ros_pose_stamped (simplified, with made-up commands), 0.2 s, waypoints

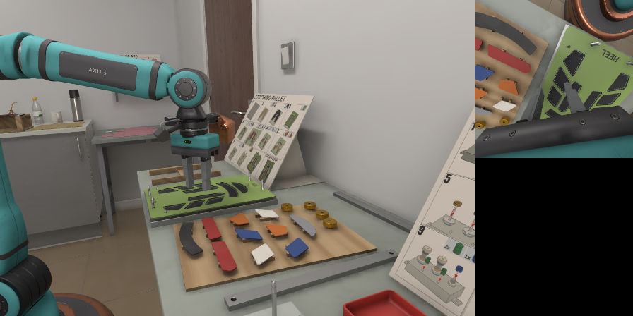R 460 -357 79, 0 0 -100, -33 94 0, 41. Camera 112 -980 310, 58 78 -24, 79 -61 -4
pose: {position: {x: 0.4597, y: -0.3569, z: 0.0794}, orientation: {x: -0.169, y: 0.986, z: 0.002, w: 0.003}}
gripper: {position: 0.0408}

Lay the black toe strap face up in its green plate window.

pose: {position: {x: 0.4081, y: -0.4152, z: 0.0779}, orientation: {x: -0.375, y: 0.927, z: 0.001, w: 0.000}}
